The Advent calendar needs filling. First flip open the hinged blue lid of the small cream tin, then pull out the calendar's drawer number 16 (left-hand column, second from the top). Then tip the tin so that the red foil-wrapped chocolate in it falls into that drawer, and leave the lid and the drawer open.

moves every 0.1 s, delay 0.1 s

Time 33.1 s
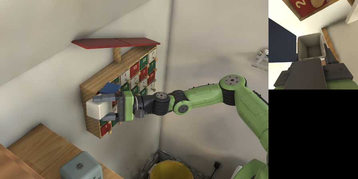C539 R467659418402493480498597478060e587650433

R498496484516490506500
R498496485516490506500
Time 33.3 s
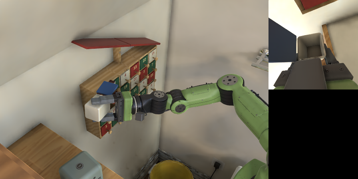C539 R466658415404492472495599489060e585650433

R498496485516489505500
R498496485516489505500
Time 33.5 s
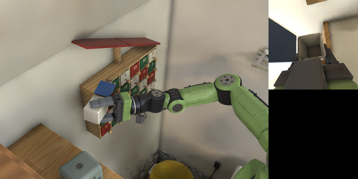C539 R465658411408491462490599503060e581648432

R498497484516490505500
R498497485516490506500
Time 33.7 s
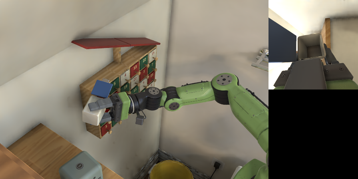C539 R465657409411493456486598511060e580647431

R498497485516490506500
R498498485516490506500
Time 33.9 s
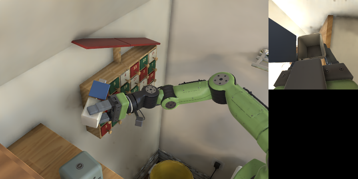C539 R464657406414494449481596521060e577646430

R498498486516490506500
R498497486516490505500
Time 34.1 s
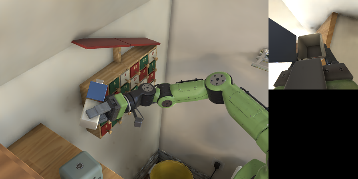C539 R463657402420498440473591533060e571644428

R499498486516490505500
R499498486516490506500
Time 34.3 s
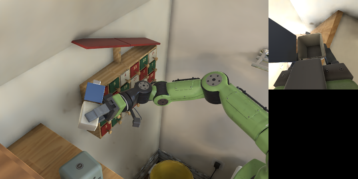C539 R463657400423501436469587539060e570643428

R499498486516490506500
R499498486516490505500
